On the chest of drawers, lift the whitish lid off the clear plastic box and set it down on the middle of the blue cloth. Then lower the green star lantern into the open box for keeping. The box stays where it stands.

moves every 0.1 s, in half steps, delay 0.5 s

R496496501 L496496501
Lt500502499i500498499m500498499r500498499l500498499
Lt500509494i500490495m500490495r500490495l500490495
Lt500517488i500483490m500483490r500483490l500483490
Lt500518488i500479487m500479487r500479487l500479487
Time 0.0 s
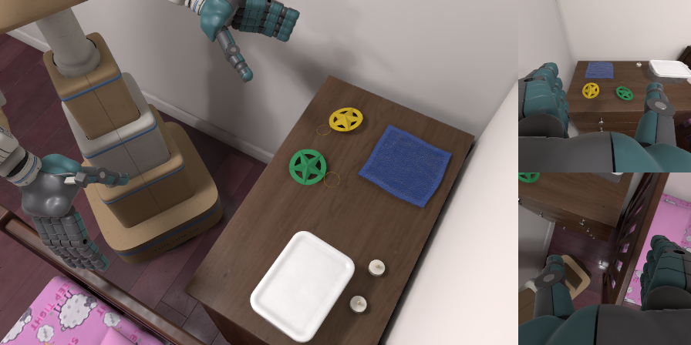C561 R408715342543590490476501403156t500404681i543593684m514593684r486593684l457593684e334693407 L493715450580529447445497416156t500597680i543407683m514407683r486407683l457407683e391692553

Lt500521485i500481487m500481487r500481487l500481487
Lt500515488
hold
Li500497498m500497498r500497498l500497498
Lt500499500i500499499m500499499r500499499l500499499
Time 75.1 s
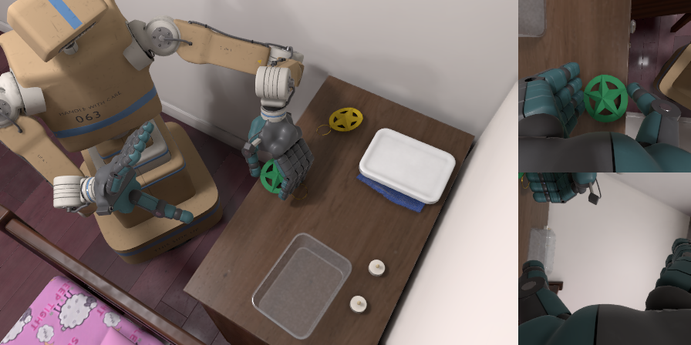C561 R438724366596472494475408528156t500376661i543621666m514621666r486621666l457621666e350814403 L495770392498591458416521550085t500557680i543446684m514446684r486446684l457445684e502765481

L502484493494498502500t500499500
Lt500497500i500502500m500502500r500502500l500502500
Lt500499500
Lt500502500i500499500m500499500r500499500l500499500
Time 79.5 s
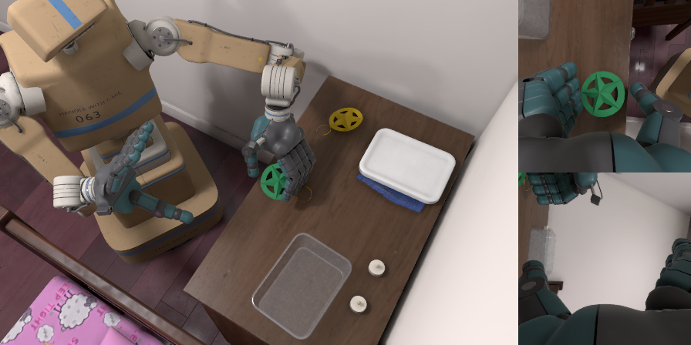C561 R438724366596472494475408528156t500376661i543621666m514621666r486621666l457621666e350814403 L495769390493589455414518548097t500563680i543440684m514440684r486440684l457440684e503764483

L501498504499498496500
L501498504498498494500
hold
hold
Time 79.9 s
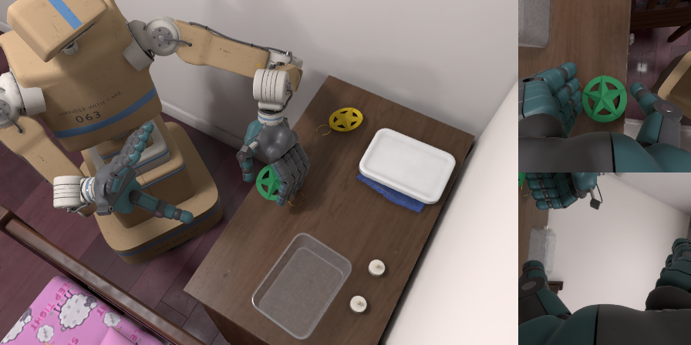C561 R438724366596472494475408528156t500376661i543621666m514621666r486621666l457621666e350814403 L491769388495588454415520548097t500563680i543440684m514440684r486440684l457440684e501767479

hold
L500500500500498500500t500495500i500505500m500505500r500505500l500505500
L500502500500496500500
Li500505500m500505500r500505500l500505500
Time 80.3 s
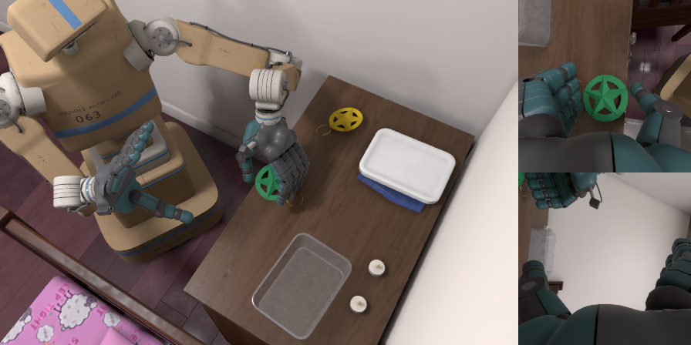C561 R438724367596472494475408528156t500376661i543621666m514621666r486621666l457621666e350814403 L492769388498588453415523547097t500563680i543440684m514440684r486440684l457440684e501767479

Lt500495500i500505500m500505500r500505500l500505500
L498496501t500495500i500505500m500505500r500505500l500505500
Lt500499500i500500499m500500499r500500499l500500499
Lt500497500i500499500m500499500r500499500l500499500
Ll500499500
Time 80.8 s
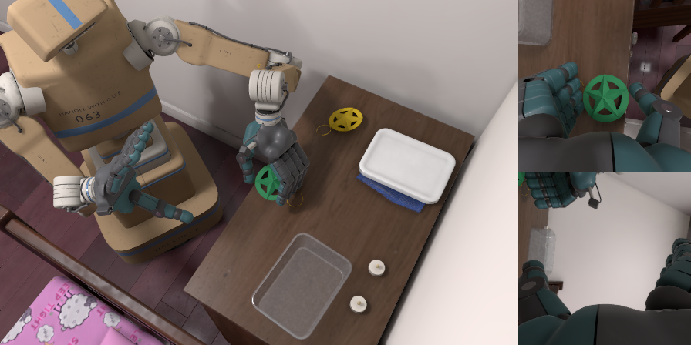C561 R438724366596472494475408528156t500376661i543621666m514621666r486621666l457621666e350814403 L492770388499588453414523545092t500561680i543443684m514443684r486443684l457443684e501768479

Lt500496500i500502500m500502500r500502500l500502500
hold
Ll500503500
Lt500496500i500502500m500502500r500502500
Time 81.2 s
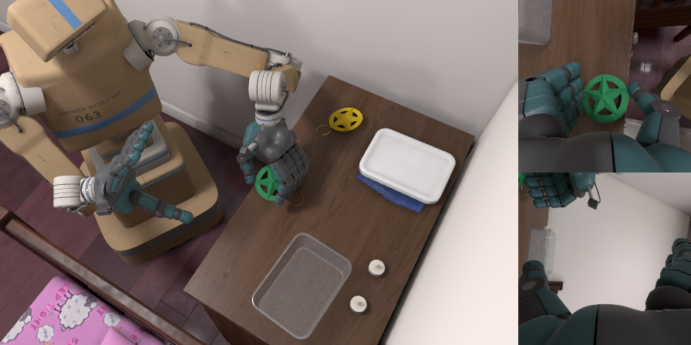C561 R438724366596472494475408528156t500376661i543621666m514621666r486621666l457621666e350814403 L492770388499588453414523545086t500558680i543446683m514446683r486446683l457446683e501768479

hold
L498494501i500502500m500502500r500502500l500502500
L498490501
L500486500
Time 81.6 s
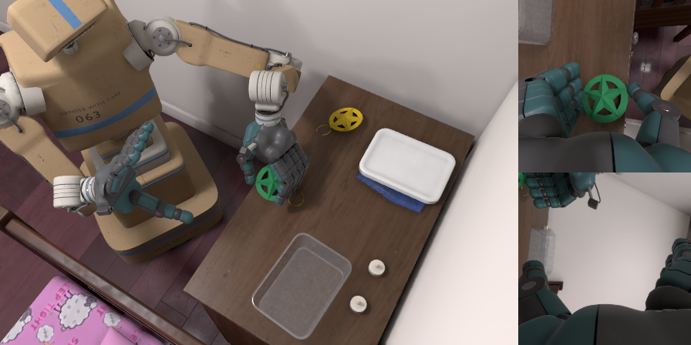C561 R438724366596472494475408528156t500376661i543621666m514621666r486621666l457621666e350814403 L492770388499588453414523545084t500557680i543447683m514447683r486447683l457447683e501768479

L502486499t500496500i500502500m500502500r500502500l500502500
L500488500i500503500m500503500r500503500l500503500
Lt500499500i500501500m500501500r500501500l500501500
Lt500501500
Lt500501500
hold
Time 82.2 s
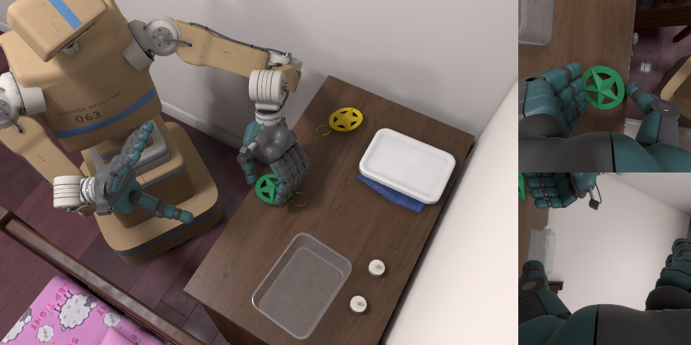C561 R438724366596472494475408528156t500376661i543621666m514621666r486621666l457621666e350814403 L493769388499588453414523545080t500554680i543448683m514448683r486448683l457448683e501767478

L497490503
L497480505498500501500
L499468504494500502500
L500462506492500500500
